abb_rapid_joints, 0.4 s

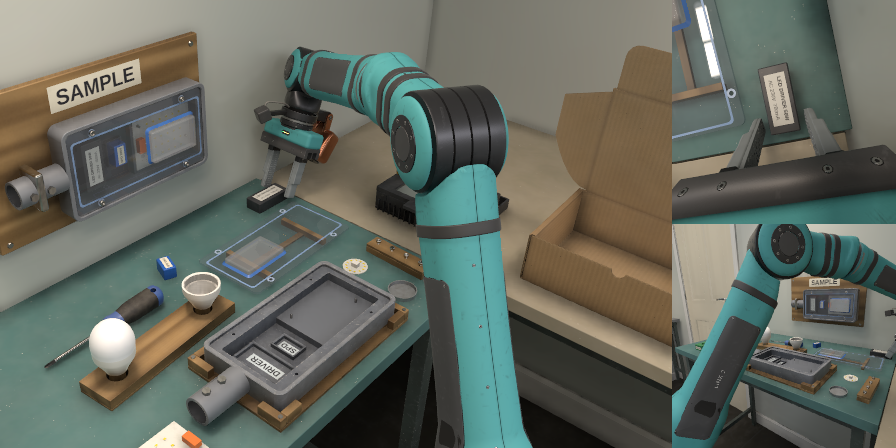R joints 10 24 84 19 85 54, 838 -67 25, -15 36 -92, 93 38 0, 50. Camera -263 468 751, 71 -43 -55, -49 -87 5
MoveAbsJ [10.4,24.3,83.9,19.4,85.0,53.6], vmax, fine, tool0;
g_MoveTo 50.2;

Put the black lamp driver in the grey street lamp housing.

MoveAbsJ [4.6,19.5,89.4,4.6,73.1,62.5], vmax, fine, tool0;
